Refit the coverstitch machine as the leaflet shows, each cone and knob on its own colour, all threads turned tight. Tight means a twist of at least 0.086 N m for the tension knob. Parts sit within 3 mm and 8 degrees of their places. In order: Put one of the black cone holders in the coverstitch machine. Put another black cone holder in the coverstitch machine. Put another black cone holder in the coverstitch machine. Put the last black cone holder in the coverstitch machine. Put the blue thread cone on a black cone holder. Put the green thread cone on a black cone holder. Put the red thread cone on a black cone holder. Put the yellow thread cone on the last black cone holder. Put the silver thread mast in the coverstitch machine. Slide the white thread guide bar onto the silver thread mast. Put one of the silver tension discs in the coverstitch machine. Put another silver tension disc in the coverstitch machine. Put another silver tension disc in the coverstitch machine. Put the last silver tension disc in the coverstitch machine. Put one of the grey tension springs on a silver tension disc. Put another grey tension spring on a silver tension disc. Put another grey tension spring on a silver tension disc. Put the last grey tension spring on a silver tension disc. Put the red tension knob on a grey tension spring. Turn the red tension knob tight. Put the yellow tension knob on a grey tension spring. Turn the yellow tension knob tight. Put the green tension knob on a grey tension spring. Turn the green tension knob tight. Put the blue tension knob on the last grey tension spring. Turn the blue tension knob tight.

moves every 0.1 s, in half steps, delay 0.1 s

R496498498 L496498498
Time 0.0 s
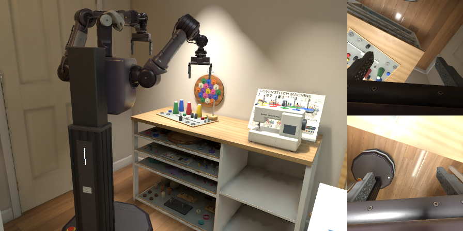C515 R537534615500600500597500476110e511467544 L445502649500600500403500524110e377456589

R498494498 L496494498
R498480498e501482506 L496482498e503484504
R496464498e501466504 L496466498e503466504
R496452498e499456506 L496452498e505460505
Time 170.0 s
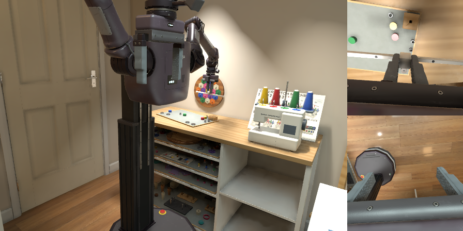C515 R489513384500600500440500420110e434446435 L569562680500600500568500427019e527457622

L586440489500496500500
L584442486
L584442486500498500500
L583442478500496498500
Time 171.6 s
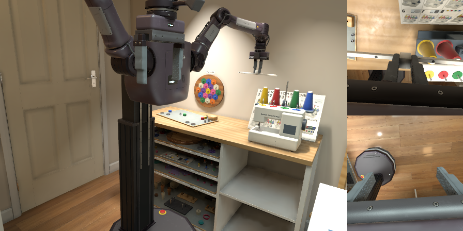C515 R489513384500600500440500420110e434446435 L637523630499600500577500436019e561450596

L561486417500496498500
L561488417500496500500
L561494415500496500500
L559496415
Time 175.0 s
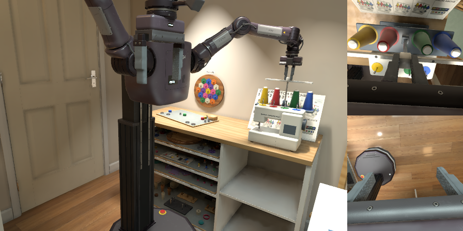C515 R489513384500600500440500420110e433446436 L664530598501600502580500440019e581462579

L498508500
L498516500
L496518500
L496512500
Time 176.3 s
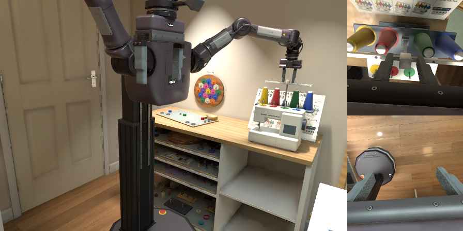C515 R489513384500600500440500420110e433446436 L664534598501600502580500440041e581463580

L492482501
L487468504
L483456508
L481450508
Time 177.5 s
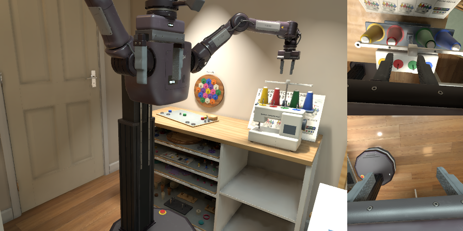C515 R489513384500600500441500420110e433446436 L661522600501600502580500440041e577458579

B500500513
L498498502 B500500522
L498498502498502500500 B500500531
B500500540
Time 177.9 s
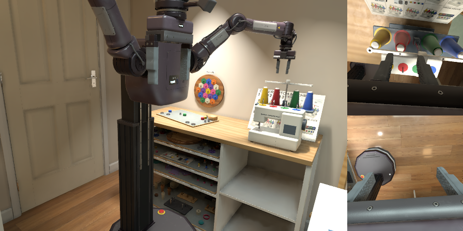C515 R498513385500600500446500416110e439446433 L656522612501600501584500445041e574458585

B500500547
B500500554
B500500560
B500500566
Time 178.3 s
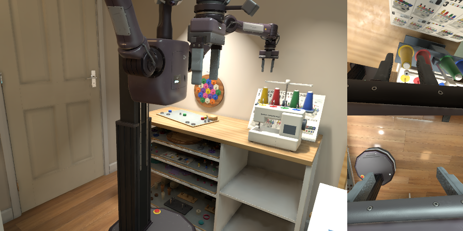C515 R526513393500600500463500407110e456446429 L637522645500600501592500462041e564458601

B500500571
B500500575
B500500577
B500500578
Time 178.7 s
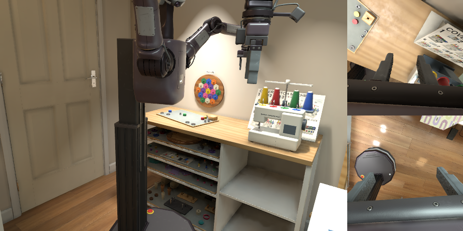C515 R553513406500600500482500402110e480446427 L610522676500600501598500481041e545458620

B500500579
B500500578
B500500576
B500500574
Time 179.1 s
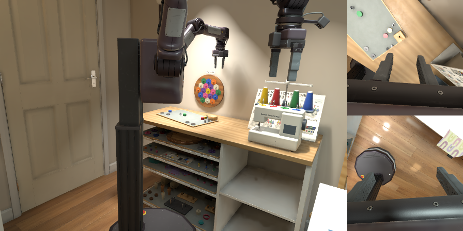C515 R580513429500600500507500400110e505446432 L571522705500600501600500506041e521458635

B500500571
B500500566
B500500559
B500500553
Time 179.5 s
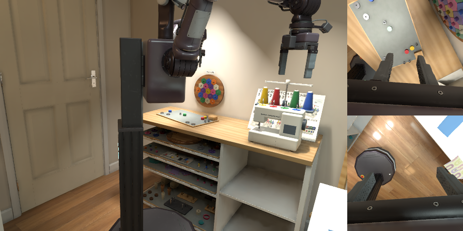C515 R599513454500600500527500404110e524446441 L533522721500600501597500526041e499458642

B500500546
B500500539
B500500531
B500500522
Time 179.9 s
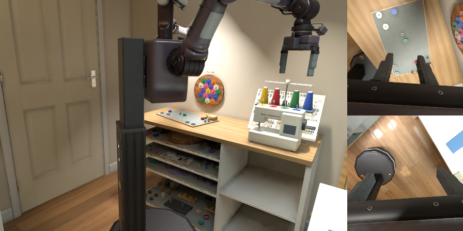C515 R608513471500600500540500408110e535446448 L507522727500600501592500539041e485458645

B500500512
hold
hold
hold
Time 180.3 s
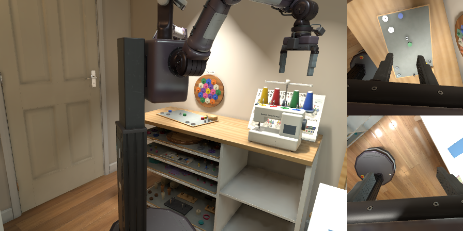C515 R609513473500600500541500409110e537446449 L505522728500600501592500540041e483458645

hold
hold
L495516495
L493536491
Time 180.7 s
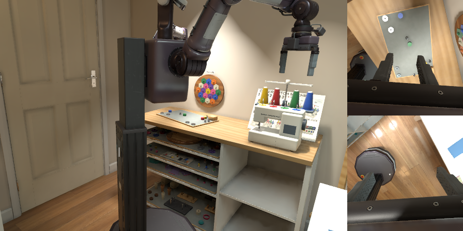C515 R609513472500600500541500409110e537446449 L505525727500600501592500540041e482458645

L487560488
L484580486500502500500
L482592486
L484594486
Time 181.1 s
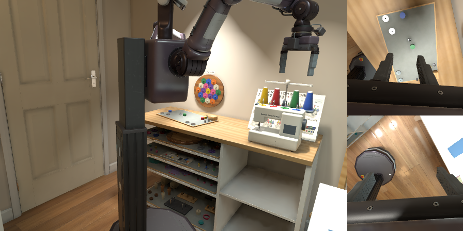C515 R609513473500600500541500409110e537446449 L502543725499600501592500539041e474460648

L484594484500502500500
L482594484
L482594484
L482594484
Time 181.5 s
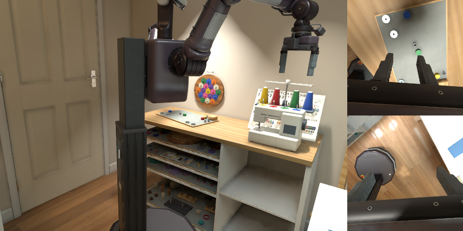C515 R609513473500600500541500409110e537446449 L499562722499600501592500538041e466466653

L480594485500502500500
L480592485
L480594483
L482592484500500498500
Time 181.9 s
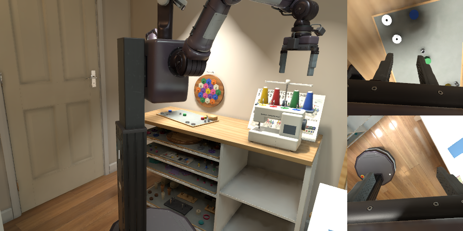C515 R609513473500600500541500409110e537446449 L494587718499600500593501537041e463476658

L482592486500502498500
L481588488
L481578488
L485562490
